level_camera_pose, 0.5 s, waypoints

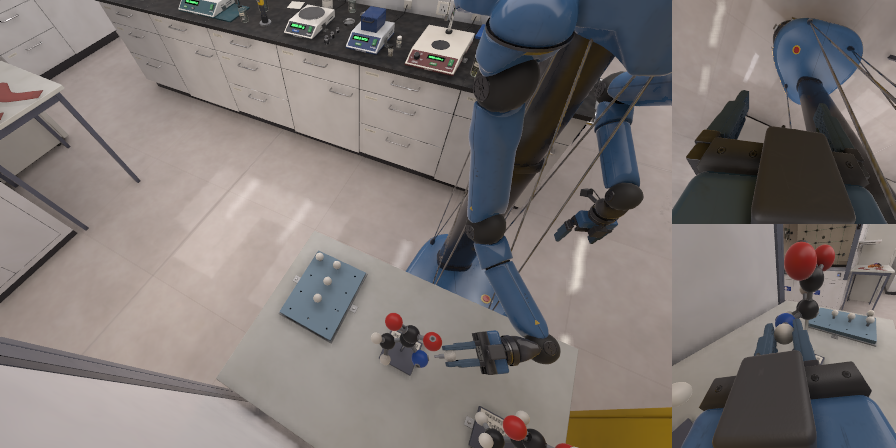R 228 826 130, -100 0 -8, -7 -16 98, 26. L 738 939 509, 0 100 0, -99 0 12, 94. Base. Camera 1002, -5 84 53, 100 6 0
R557707282400500492493484598026 L685735377500600500401500512094 B500500500

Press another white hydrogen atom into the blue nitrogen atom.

R555707282400499492493484598000 L684735378
